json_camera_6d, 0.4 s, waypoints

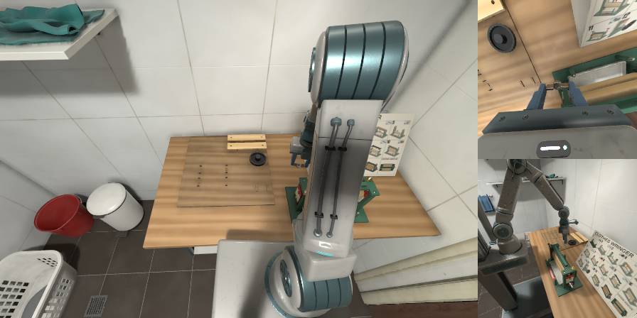R 244 16 765, 0 61 79, 98 17 -12, 45. Base. Camera 1567, 0 -62 -78
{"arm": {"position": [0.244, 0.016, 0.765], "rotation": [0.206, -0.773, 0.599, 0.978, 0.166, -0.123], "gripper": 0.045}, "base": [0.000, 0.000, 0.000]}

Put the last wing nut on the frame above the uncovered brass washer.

{"arm": {"position": [0.386, -0.016, 0.706], "rotation": [0.232, -0.769, 0.596, 0.973, 0.182, -0.143], "gripper": 0.035}, "base": [0.000, 0.000, 0.000]}
